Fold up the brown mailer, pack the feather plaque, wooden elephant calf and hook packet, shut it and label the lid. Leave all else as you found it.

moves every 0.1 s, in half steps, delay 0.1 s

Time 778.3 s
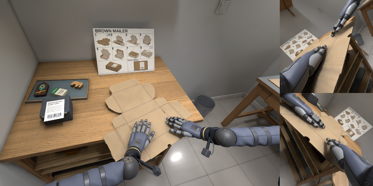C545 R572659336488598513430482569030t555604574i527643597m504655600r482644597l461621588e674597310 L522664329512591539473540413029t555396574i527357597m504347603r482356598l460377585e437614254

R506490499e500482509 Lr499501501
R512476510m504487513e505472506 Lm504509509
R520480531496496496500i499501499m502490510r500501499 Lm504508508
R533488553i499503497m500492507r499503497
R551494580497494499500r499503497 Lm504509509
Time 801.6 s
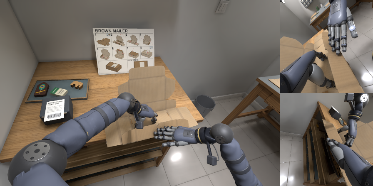C545 R559650319496600503408495538031t555604574i527645595m504654601r483645596l461619590e630647265 L523648345499600501408500460081t515500625i524404626m506403624r490459561l478460555e459579274

R529486468500502504500r495502497 Lt500504499
R539490465r498501499e527504464 Lr500501501l500500501
R544490472496502502500r499498503
R547488481493502504500r500498503 Lr500500501
R567478491485506505500r503498504 Lm500500501l500500501
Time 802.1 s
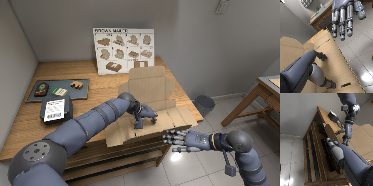C545 R569644309491600503409490540030t555604574i527645595m504653602r478647593l461621588e639648257 L523648345500600501408500461086t515503625i524402626m506402624r491460564l478461557e459579274

R590466498476510510500r504500502
R604462502471510514500r504499503e575472499
R602462503473510513500e602454499
R566474503481508507500e575462499
Re527484500
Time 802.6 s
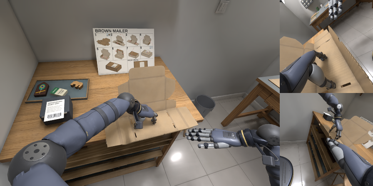C545 R591635308481597485413490548030t555604574i527645595m504653602r482645597l461621588e655642255 L523648345500600501408500461086t515503625i524402626m506402624r491459564l478460558e459579274

R499500503
hold
hold
hold
Rt502499501i500497503
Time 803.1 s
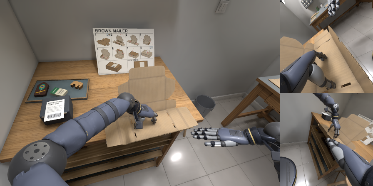C545 R594634308480596482414491550030t555604574i527645595m504653602r482645597l461621588e659640256 L523648345500600501408500461086t515503625i524402626m506403624r491459564l478460558e459579274

Rt518483510i499490511m500495505r500494506
Rt522455529i498479520m501483514r502461522l501484512
Rt503427543i497471522m502467520r505414510l510443514
Rt461411541i498472518m502465517r507406467l517423485
Rt441425522i499482509m501471508r506440448l514439457
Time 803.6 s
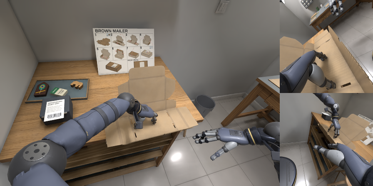C545 R594634308480596482414492550069t564533618i524614621m506622623r487558607l467560602e659640256 L523648345500600501408500461086t515503625i524402626m506403624r491459564l478460558e459579274

Rt453455505m500485503l511479460
Rt477480497l505498482
Rt491493498r500500496l502500495
Rr500500498l501500497
R498504528496506502500t498505501i500492502m500495500
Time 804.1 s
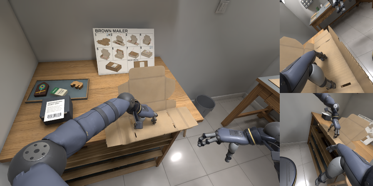C545 R594634308480596482414491550096t516488623i524606624m506607626r490540567l479539561e659640256 L523648345500600501408500461086t515503625i524402626m506403624r491459564l478460558e459579274

R497506580489520505500
R496506618484530508500t500506501i500494501m500496500
R494508628484534508500i500499500m500501500e464496571
R494508628484536508500t500507502i500497500m500497500r500500499l500500499e458494570
R494508628485536510500t500500501i500500499m500498500l501500500e458490570
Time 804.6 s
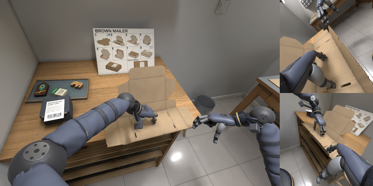C545 R592635336468592476430495571090t515495625i524598626m506602626r490540566l479539560e651638273 L523648345500600501408500461086t515503625i524402626m506402624r491459564l478460558e459579274

R496508627487534509500t500505501i500497500m500496500l500500499e460484569
R492510624487532506500t500517501i499491501m500491500r500500497l500500498e458478568
R486514621489526505500t500498499i500500501m500499500r500500501l500500501
R473522616495516503500i500504500r500500501l500500501
R466526599
